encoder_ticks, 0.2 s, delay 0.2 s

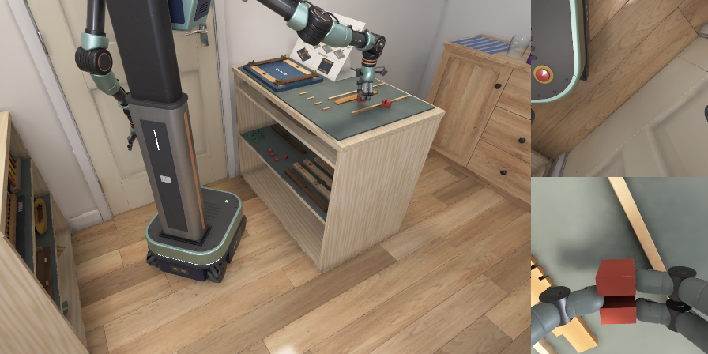R joints 6 60 46 63 -74 121, 336 -722 854, 0 0 -100, -93 -36 0, 19, tips 0 -19 129, 12 16 130, -12 17 130. L joints -32 4 66 0 -35 -89, 80 286 549, 0 6 -100, 3 100 6, 126, tips 0 75 145, 12 -74 147, -12 -74 147. Torso joints 797. Base. Camera -1069 -679 1480, 75 21 -62, 27 -96 0
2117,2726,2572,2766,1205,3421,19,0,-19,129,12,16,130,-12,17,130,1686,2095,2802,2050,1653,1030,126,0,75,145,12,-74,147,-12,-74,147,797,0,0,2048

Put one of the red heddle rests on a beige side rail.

2043,2782,2662,2833,1199,3469,4,0,-12,125,12,11,128,-12,11,128,1686,2096,2802,2051,1654,1030,126,0,75,145,12,-74,147,-12,-74,147,797,0,0,2048
